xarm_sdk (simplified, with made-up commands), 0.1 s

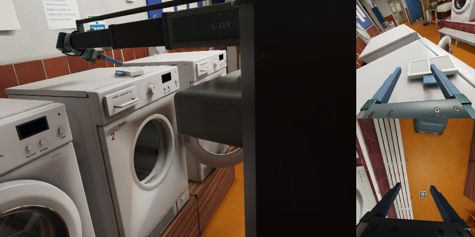R 793 -169 1109, 0 0 -100, 0 100 0, 80. L 277 1004 1243, 90 -2 -43, -13 -97 -22, 80. Camera -489 -33 1344, 71 63 -31, 64 -76 -10
right.set_servo_cartesian([793.4, -168.7, 1109.3, -179.9, -0.1, 180.0])
right.set_gripper_position(850)
left.set_servo_cartesian([277.0, 1003.9, 1243.0, -152.8, -60.8, -31.9])
left.set_gripper_position(850)

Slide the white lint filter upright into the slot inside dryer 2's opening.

right.set_servo_cartesian([793.4, -168.7, 1109.0, -180.0, -0.1, 180.0])
left.set_servo_cartesian([257.1, 989.5, 1229.4, -168.2, -60.3, -21.9])
